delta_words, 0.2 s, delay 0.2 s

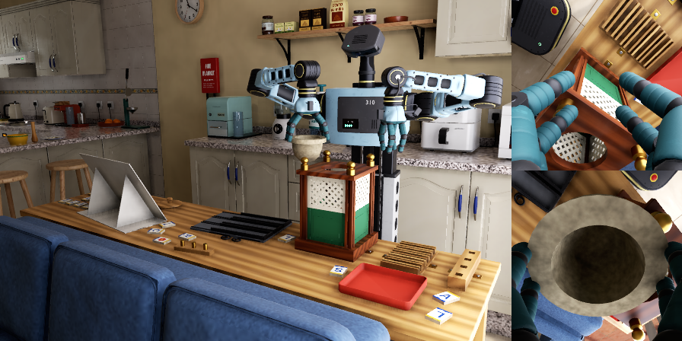R 170 195 1499, 0 100 1, 99 0 15, 112, tips 19 -64 130, 19 67 130, -19 67 130, -19 -65 131. L 431 223 1404, 1 100 0, 7 0 -100, 38, tips 18 27 131, 19 -27 131, -19 -27 131, -19 27 131. Base. Camera 556, -1 20 98, 100 2 0

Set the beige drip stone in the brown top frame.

R right 85 up 20 near 66 tipaway 0 close 12t499536504i501441501m501449504r501546504 L right 1 tipaway 0 close 1t500500500i500500500m500500500r500500500 B500500500
